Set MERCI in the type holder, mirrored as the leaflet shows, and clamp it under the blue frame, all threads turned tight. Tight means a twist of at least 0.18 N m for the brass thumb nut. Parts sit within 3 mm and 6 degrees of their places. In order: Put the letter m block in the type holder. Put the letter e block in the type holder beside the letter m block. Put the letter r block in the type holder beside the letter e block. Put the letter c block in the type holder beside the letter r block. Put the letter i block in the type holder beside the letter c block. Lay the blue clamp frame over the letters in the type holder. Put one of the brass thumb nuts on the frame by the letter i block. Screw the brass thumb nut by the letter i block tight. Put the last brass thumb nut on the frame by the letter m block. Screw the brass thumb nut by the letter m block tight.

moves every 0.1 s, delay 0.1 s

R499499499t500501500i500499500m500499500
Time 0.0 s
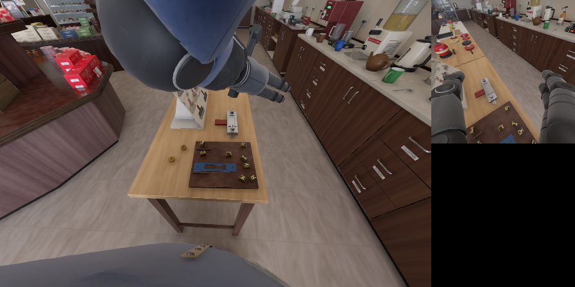C548 R529548355543545578582515446152t500408677i515590678m485590678e551422267

R498500499500501501500t500509500i500491500m500491500
R498501498501501503500t500512500i500488500m500488500
R498505496502504508500t500511499i500489499m500489499
R499510494502508515500t500508499i500490499m500490499
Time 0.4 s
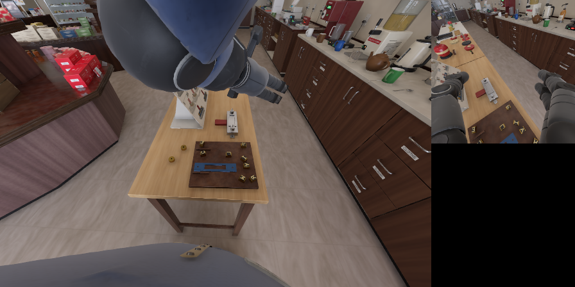C548 R529549355543546578581519444138t500419677i515579679m485579679e552422267

R499514492503512521500t500506500i500489500m500489500
R499518490504516526500t500506500i500488500m500488500e521504510
R499520489504518528500t500506500i500488500m500488500e523505510
R498520488503518527500t500507500i500488500m500488500e526506512
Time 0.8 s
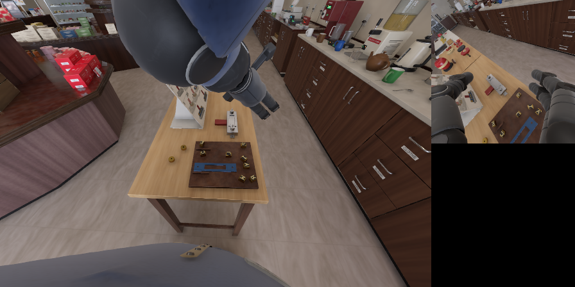C548 R529555352541555573561543434119t500426677i515568678m485568678e558424271

R498520488502519527500t500508500i500488500m500488500e526507514
R499520489502521526500t500509500i500488500m500488500e526508514
R499520490502522525500t500509500i500488500m500488500e525510515
R498521489502523525500t500509500i500488500m500488500e527511515
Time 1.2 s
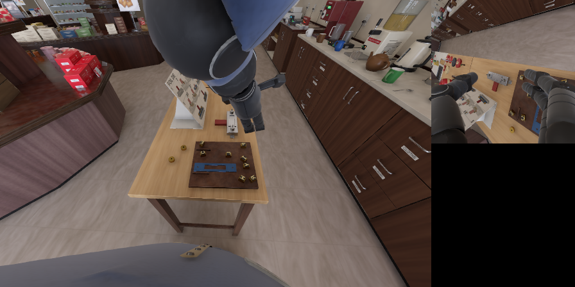C548 R529566346535569563510564424091t500437677i515551678m485551678e568426276

R498520489501524524500t500510500i500488500m500488500e527511516
R499520489500524523500t500510500i500488500m500488500e527512516
R499520489500525522500t500511500i500488500m500488500e527513517
R499520489500526521500t500512500i500488500m500488500e526515516
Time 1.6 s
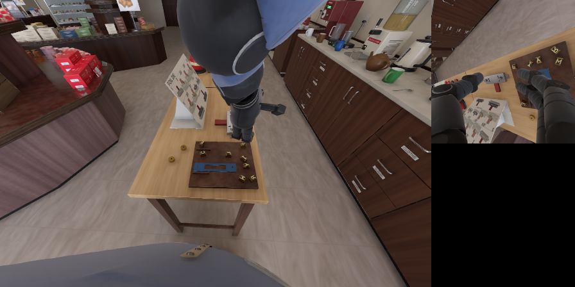C548 R529576341529580553459560432065t500449677i515536678m485536678e578431282

R499520489499527520500t500512500i500495500m500495500e527516516
R498521489498527519500t500512500i500496500m500496500e527517517
R498520489498528518500t500512500i500498500m500498500e526517517
R499520489498529517500t500502499i500497499m500497499e526519517
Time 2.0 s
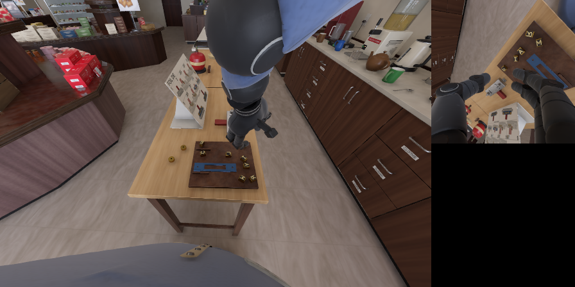C548 R529584337524588542423543453044t500462677i515529678m485529678e588437289

R499521490497529517500t500509497i500491498m500491498e527520517
R499521490496529516500t500503500i500499500m500499500e527521516
R499521489496530514500t500509498i500496499m500496499
R499520489495531513500t500500501i500504501m500504501
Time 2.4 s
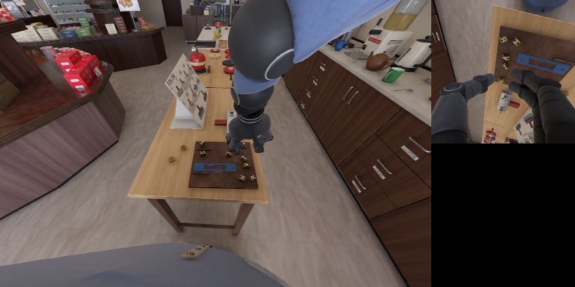C548 R528596332515595528401517498029t500472676i515523677m485523677e597445296

R498520489495531512500e525524515
R499521490494531511500e524524514
R499521489493531510500t500499501
R499520489493531508500
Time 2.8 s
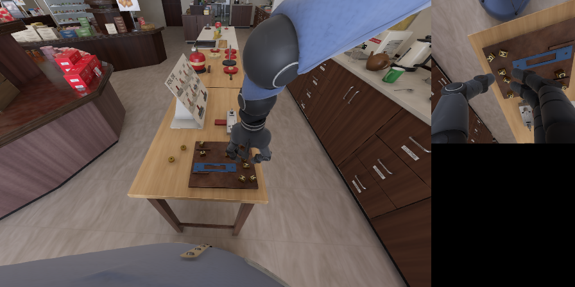C548 R528606327508599514410501544032t500472676i515526678m485526678e607455303

R499521490493529507500
R499522492494525506500e518526513
R499518494495518504500
R498510496497510502500
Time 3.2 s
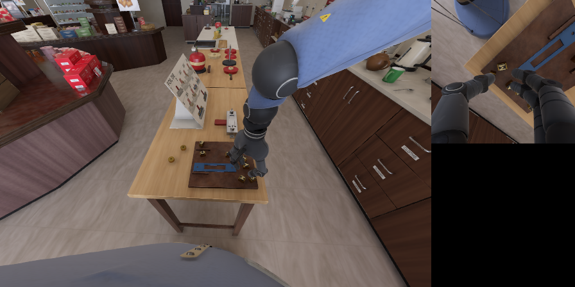C548 R528615323502600503433499574032t500472677i515526678m485526678e615466310

R499504498499504500500
R499501499500501500500
R499500499
hold
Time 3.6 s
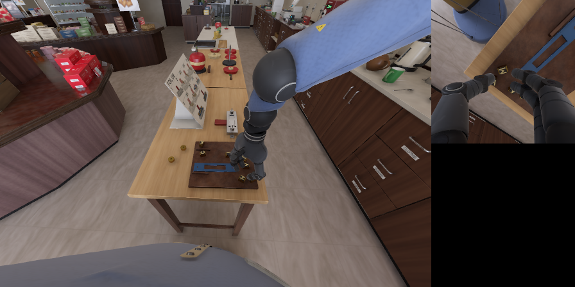C548 R528618322500600500441500580032t500472677i515526678m485526678e616470312

hold
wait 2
R498498499
hold
R498498499
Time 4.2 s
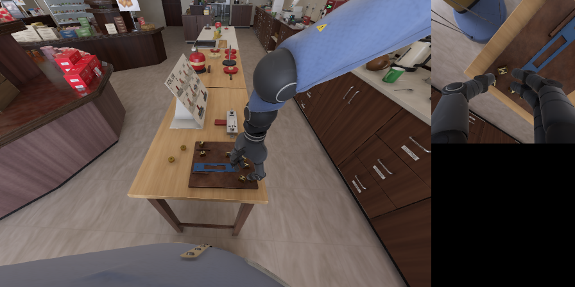C548 R528618322500600500440500580032t500472677i515526678m485526678e617470312

hold
hold
R500503500
R501508500500501500500
R501514499
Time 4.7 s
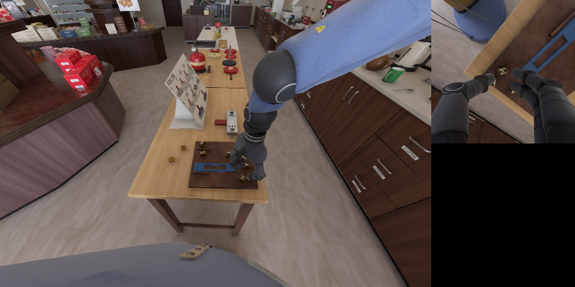C548 R528619322500600500441500580032t500472677i515526678m485526678e617470312

R500517499500501499500
R499516499
R498513499e498509509
R499509499e499507506
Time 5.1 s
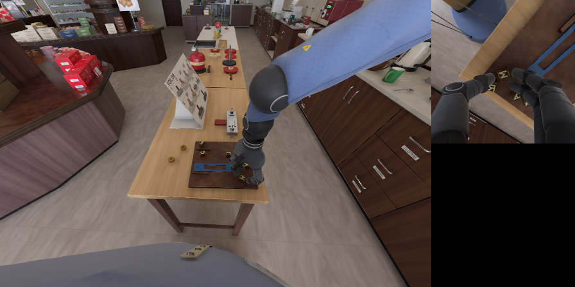C548 R528626322501600500442501581032t500472677i515526678m485526678e615475317

R499505499e501505503
hold
hold
R499499500
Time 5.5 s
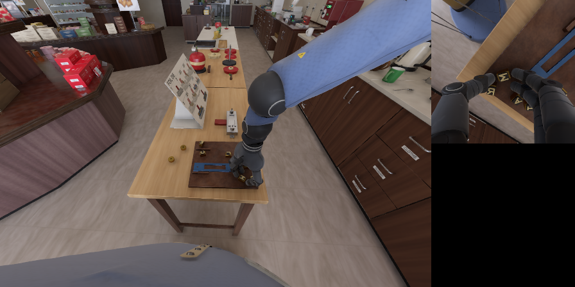C548 R528628322501600500442501581032t500472677i515526678m485526678e614477319

hold
Rt500505501i500496501
Rt500508499i500492498
Rt500509498i500492497
Rt500509497i500492497
Rt500508498i500492497
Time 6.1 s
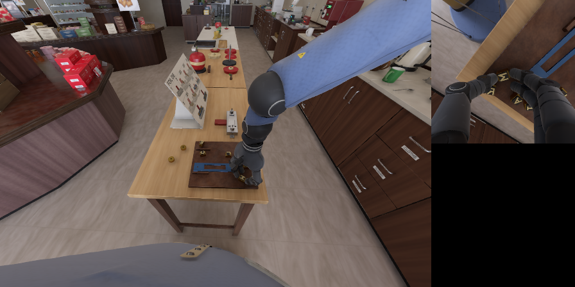C548 R528628322501600500442500581023t500478676i515521677m485526678e614477319

hold
hold
hold
hold
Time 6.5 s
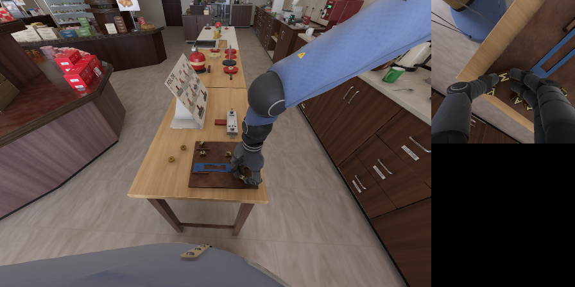C548 R528628322501600500442500581022t500480676i515521677m485526678e614477319

hold
R499493499
R499486500500499500500
R498476503500496500500
R498469507500491500500e506480480
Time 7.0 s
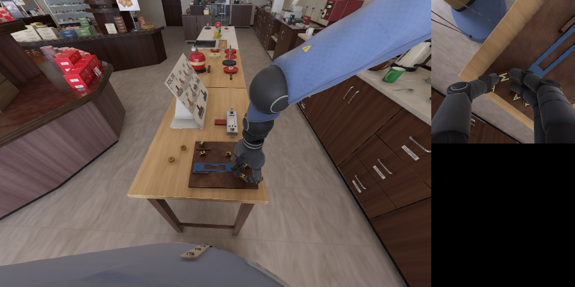C548 R528626322500600500441500581022t500480676i515521677m485526678e615475317

R497474518500481499500e502483486
R497485528500471499500e497493496
R496494534499465499500e492498503
R496497537499462498500e488499506
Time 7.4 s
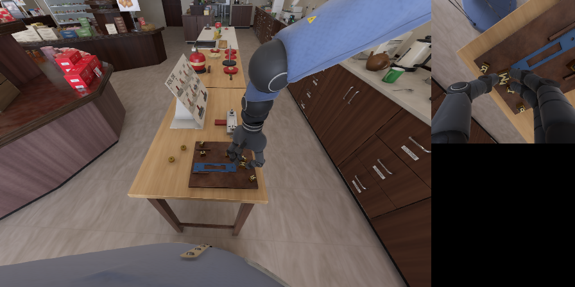C548 R528616332501600500417501556022t500480676i515521677m485526678e615469312

R496499537500460498500e486500507
R496499536500460499500e485499507
R496498537499460499500e483497507
R497499537499460498500e480497507
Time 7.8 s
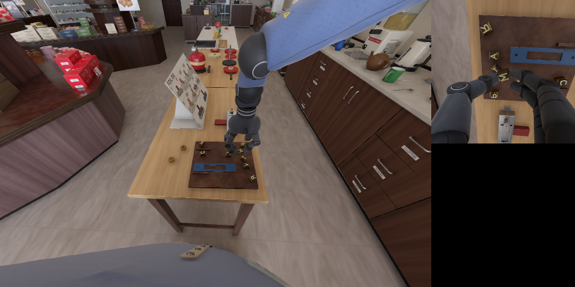C548 R527615348503600500400503498022t500480676i515521677m485526678e609468314

R497499537500460498500e479497507
R496498537500460498500e478497507
R496498538499459498500e475496507
R496499538498459498500e473497507
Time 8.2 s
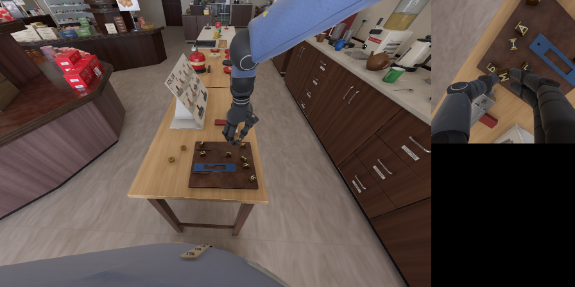C548 R526615365506600501420505440022t500480676i515521677m485526678e599466317

R496499539498459498500e471497507
R496499539498458498500e469497507
R497498538498458498500e468498507
R497498538497458498500e467499507
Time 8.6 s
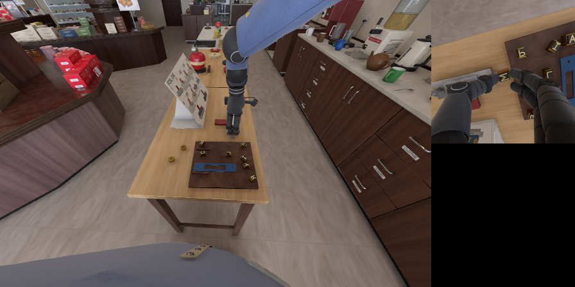C548 R525615383509600501472503404022t500480676i515521677m485526678e585464320

R496499539497458498500e464500508
R496499540497458498500e462502508
R496499539497458498500e462504507
R496498538497458498500e462506507
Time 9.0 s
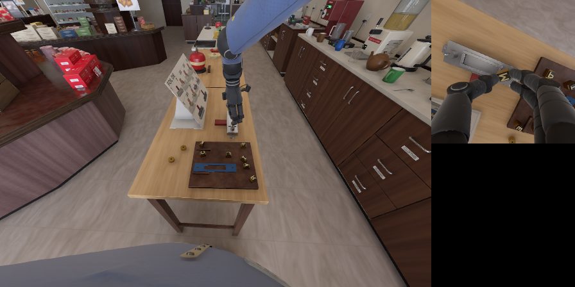C548 R524615401511599501536497407022t500480676i515521677m485526678e569464323

R497498537497460498500e474513511
R497499535497463498500e491523518
R497501528497470499500e502526520
R498503518498480499500e504522516
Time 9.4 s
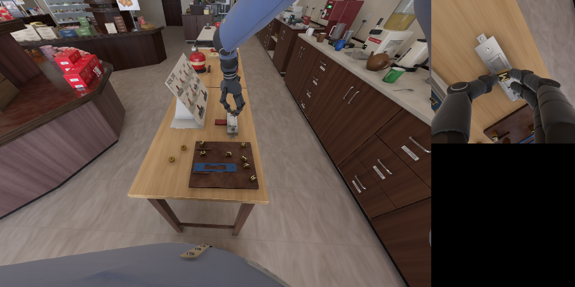C548 R523615417513599502581490442022t500480676i515521677m485526678e558469328

R499504509499489499500e504517512
R498503502500495500500e505512508
R498501500501499500500e505509506
hold
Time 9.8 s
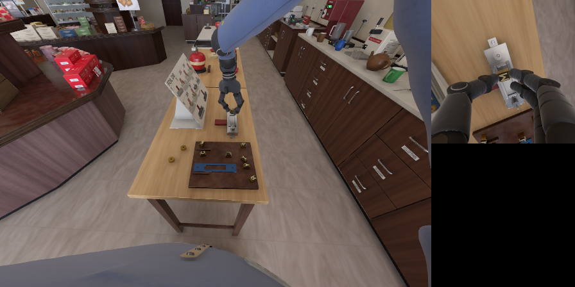C548 R523617421513599502589489456022t500480676i515521677m485526678e560475332

R499499499
R499499499
hold
R499500499
R500502499500500499500
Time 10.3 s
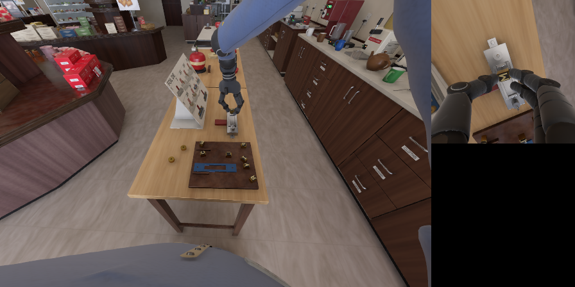C548 R523618421514599503589489455022t500480676i515521677m485526678e561476333

R501503499e500509506
R501503499499500499500e504512507
R500504499e505513508
R499505499e505513508
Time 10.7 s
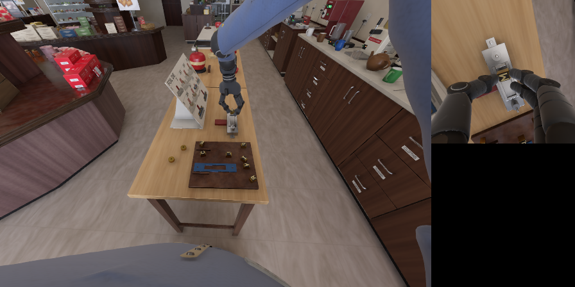C548 R523619421515599502589488455022t500480676i515521677m485526678e562478334

R499504499e505512507
R499503499e505512507
R499504500e505512507
R499504500e505513507
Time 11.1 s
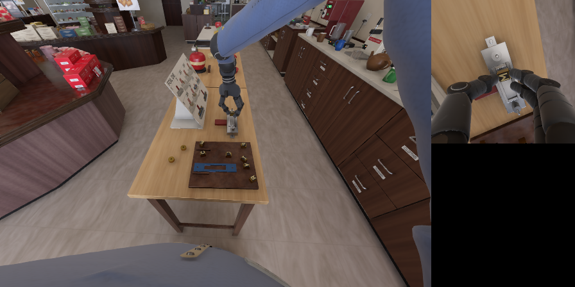C548 R523622420515599502589487455022t500480676i515521677m485526678e565482336

R499502500e506512506
R499502500e505512506
R497501500e503511506
R496499500500500501500e510512505
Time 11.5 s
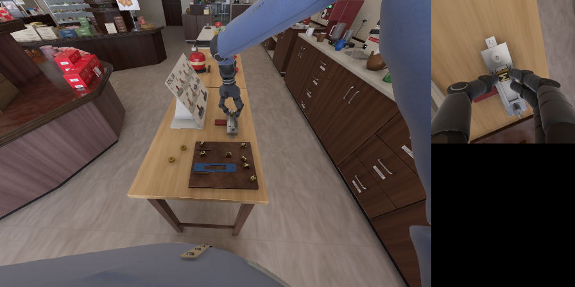C548 R523624421515599502589488455022t500480676i515521677m485526678e568486338

R499498499501500505500e528516505
R502500499501500509500e541519504
R503500500500500510500
R502500500500500509500
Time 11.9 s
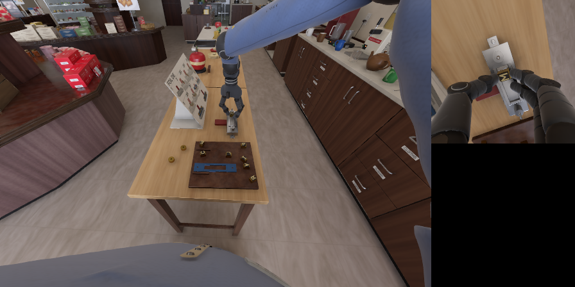C548 R523624421506600502589496455021t500480676i515522677m485526678e579491339

R501500500
hold
hold
Rt500505498i500492497
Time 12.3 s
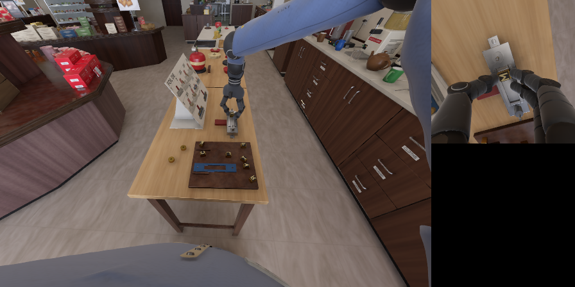C548 R524625421500600502589501455021t500481676i515522677m485526678e587493339

R499499500500500501500t500502499i500497499
Rt500499500i500501500
Rt500498500i500502500m500502500
R499498499t500497500i500503500m500504500
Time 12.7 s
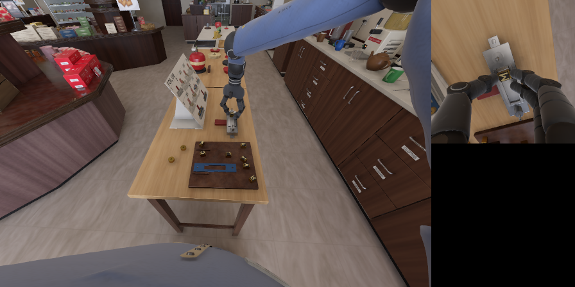C548 R524625421499600502589502455023t500480676i515523677m485526678e587494339

Rt500497500
R499493499t500495500m500502500
R499487499t500495500m500499500
R498480497500502500500i500500501m500497500
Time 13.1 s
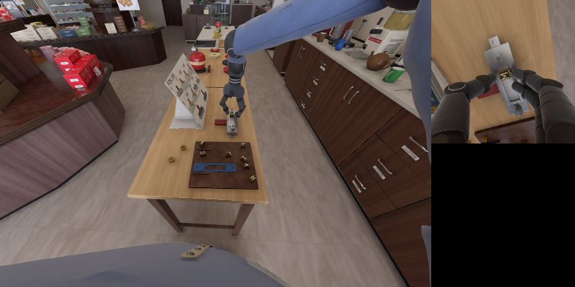C548 R524624421499600502589502455029t500476676i515526677m485530678e588493338

R495476494499506500500
R487482485497515500500i500500501
R478493475495525500500
R473499468494533501500
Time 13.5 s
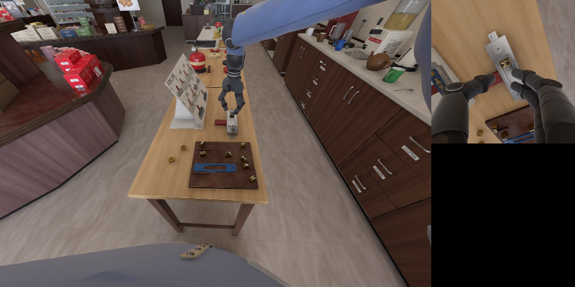C548 R521615418499600501583502445032t500472676i515526678m485527678e588489337

R470499464494538503500
R470499462494539504500
R470499462494539505500i500501500e522524504
R470499463494538506500e524525503
